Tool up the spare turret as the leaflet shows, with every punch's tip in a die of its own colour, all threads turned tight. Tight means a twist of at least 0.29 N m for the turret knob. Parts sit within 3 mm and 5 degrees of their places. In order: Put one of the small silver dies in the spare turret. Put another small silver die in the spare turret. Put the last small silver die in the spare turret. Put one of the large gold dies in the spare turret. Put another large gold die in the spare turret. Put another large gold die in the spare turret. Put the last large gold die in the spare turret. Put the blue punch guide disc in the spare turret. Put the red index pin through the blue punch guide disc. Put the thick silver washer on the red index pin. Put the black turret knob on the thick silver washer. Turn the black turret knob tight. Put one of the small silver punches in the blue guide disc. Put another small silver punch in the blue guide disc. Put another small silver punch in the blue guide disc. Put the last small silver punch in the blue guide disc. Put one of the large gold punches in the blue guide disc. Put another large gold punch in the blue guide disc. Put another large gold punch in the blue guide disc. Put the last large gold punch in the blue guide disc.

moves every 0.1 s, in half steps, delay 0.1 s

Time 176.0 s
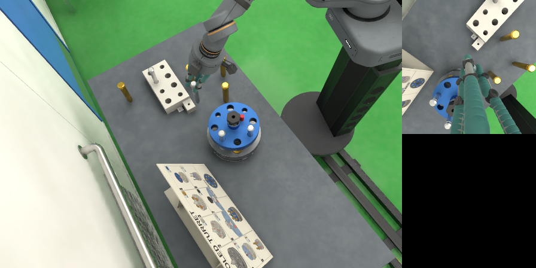C564 R473713398463593504462481590023e540617428

R572488447500512500500
R555502460500508498500
R536512474500506498500
R517512489
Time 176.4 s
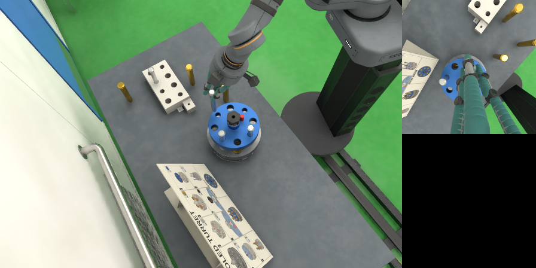C564 R488711387464593507469481593023e548614421

hold
hold
hold
R500500500
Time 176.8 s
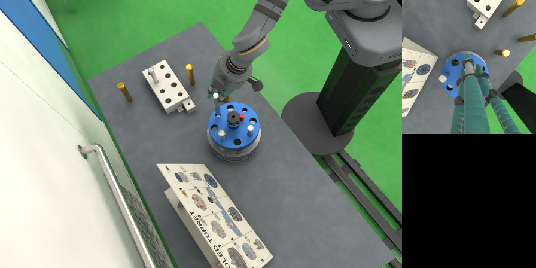C564 R490712385465593507470481594023e548615419

R498506502
R498510502500500502500
R500514502
R502518500
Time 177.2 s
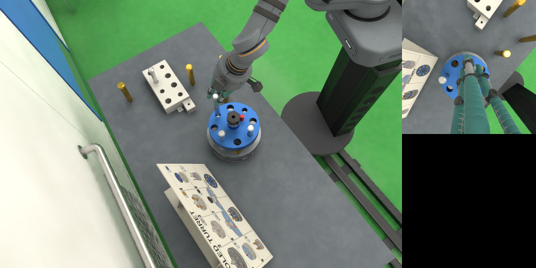C564 R489714385464593507470481594023e548615419

R502522500
R500526500
R500530500
R502534500
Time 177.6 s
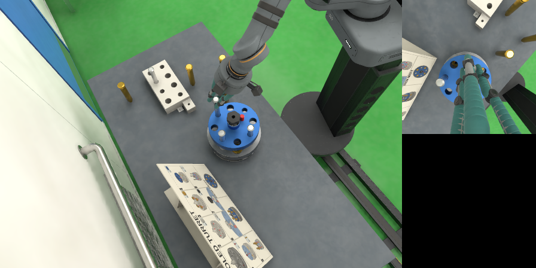C564 R489720385464593508470481594023e547617418

R502534500
R502534500
R500530500
R500526500
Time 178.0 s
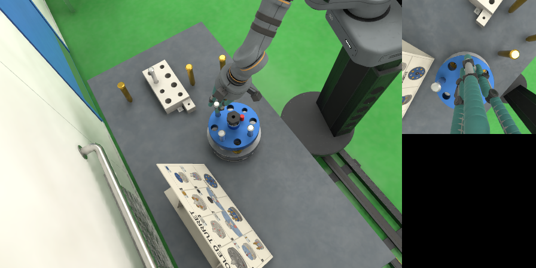C564 R490728385464593508470481594023e545621416

R502524500
R502520500
R500516500
hold
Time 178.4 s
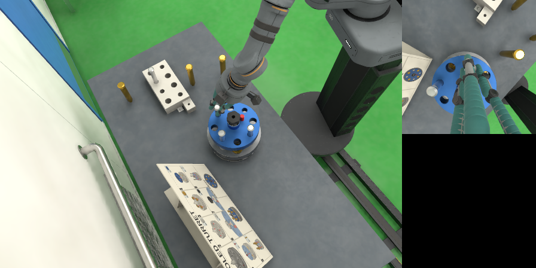C564 R490733385464593507470481594023e543624414

R500500500
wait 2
R500500500500500500510
R500500500500500500508
hold
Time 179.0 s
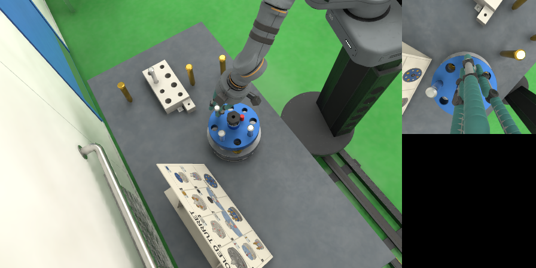C564 R489733385464593507470481594024e543625414

hold
R504490498
R512470497
R510454501500498500500
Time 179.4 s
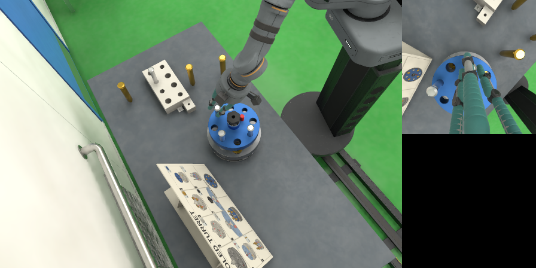C564 R490733385464593507470481594032e543624414

R499448510
R474454528500496500514
R449468547502494502500
R432484564502492502500
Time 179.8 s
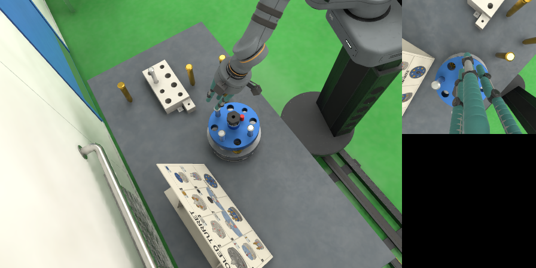C564 R487722389463593506468481593034e546618419

R425496567500492502500
R423504569500492504500
R423510567500492504500
R425514567500492504500
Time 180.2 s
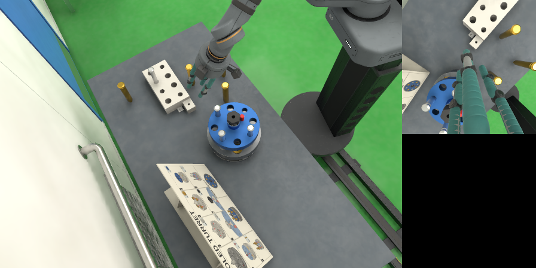C564 R471721403461592504463480590046e539619428

R425516567500492504500
R425516567500492504500
R425516567500492504500
R425518567500492504500
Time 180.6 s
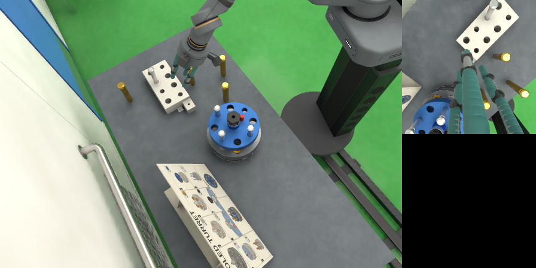C564 R455725418459591502458479588046e530624437

R425520567500492504500
R425522567500492506500
R427524567500492506500
R432526564500494504500
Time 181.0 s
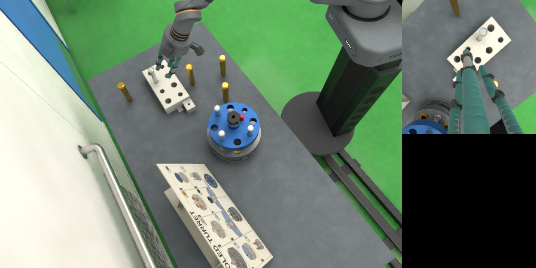C564 R439729432457590499453478585046e521632446

R436530558500494504500
R447532545500494504500
R464532530500494504500
R481524515
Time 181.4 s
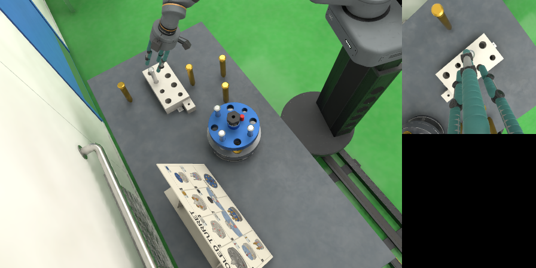C564 R427735443456590498450477583046e513645454

hold
hold
R500500498
hold
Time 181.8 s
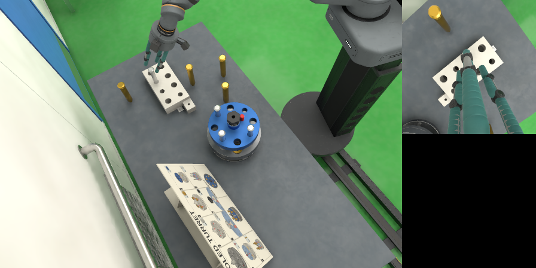C564 R425738445455589497449477583046e512649456

hold
R494510498
R486520497
R480532497
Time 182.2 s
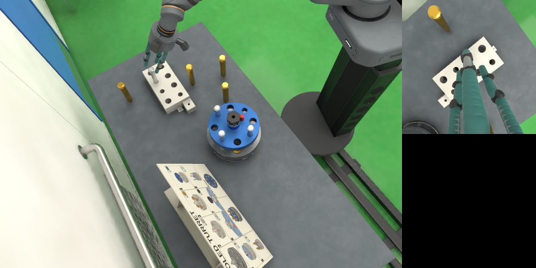C564 R424739445455589497449477583046e511650455

R478536497500500502491
R482532499
R486524499
R492514499
